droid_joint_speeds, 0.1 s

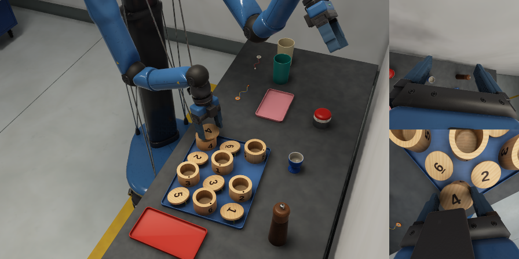R joints -26 12 105 -3 -105 12, 495 -24 79, 21 5 -98, 23 -97 0, 74. L joints 3 54 99 0 -105 -143, 737 255 471, 75 4 -66, 44 -77 45, 94. Torso joints 671. Camera 1418 -508 1146, -64 29 -71, 47 88 -6

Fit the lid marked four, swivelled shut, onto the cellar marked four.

[0.06, -0.04, 0.00, 0.09, 0.04, -0.41, 0.34, 0.00, 0.00, 0.00, 0.00, 0.00, 0.00, 0.00, 0.000]
